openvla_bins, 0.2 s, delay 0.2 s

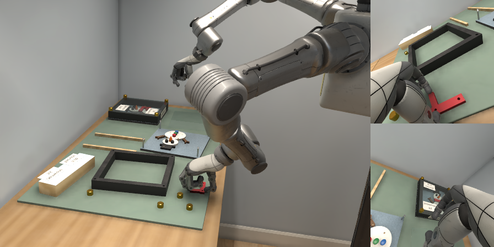R -12 -154 1620, -6 94 35, -83 -24 50, 14, tips 16 29 122, 18 72 124, 7 47 80, -10 44 71. L 37 210 1218, -9 88 46, 99 10 -1, 23, tips 15 -22 122, 17 -77 123, 7 -47 73, -11 -45 65. Base. Camera 635, 6 -93 -35

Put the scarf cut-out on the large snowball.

128 128 128 128 128 128 36 128 128 128 128 128 128 128 128 128 128 128 128 128 120 128 128 132 129 21 128 127 128 128 129 128 128 128 127 128 128 127 128 128 128
